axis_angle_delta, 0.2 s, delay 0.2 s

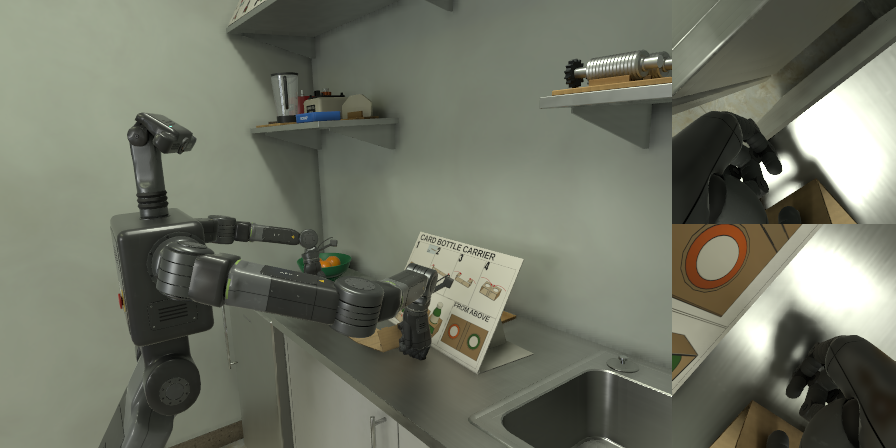R 561 -163 939, -2 77 -63, 3 -63 -77, 17, tips 17 25 106, 17 70 108, 6 44 74, -10 40 66, -21 39 59. L 547 280 938, 2 -77 -64, 2 -64 77, 17, tips 17 -25 106, 17 -69 108, 6 -43 74, -10 -40 66, -21 -39 60. Base. Camera -130 -1118 1507, 46 87 -19, 88 -47 -6

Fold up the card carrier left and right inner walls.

right position: -0.1 2.8 0.2; rotation: -1.00 0.00 0.00 4.6; gripper: 1.7; thumb: 0.0 -0.1 0.0; index: 0.0 0.0 0.0; middle: 0.0 0.0 0.0; ring: 0.0 0.0 0.0; little: 0.0 0.0 0.0
left position: 0.1 -2.8 0.2; rotation: 1.00 -0.01 0.02 4.3; gripper: 1.7; thumb: 0.0 0.0 0.1; index: 0.0 0.0 0.0; middle: 0.1 -0.1 0.1; ring: 0.0 0.0 0.0; little: 0.0 0.0 0.0
base: 0.0 0.0 0.0
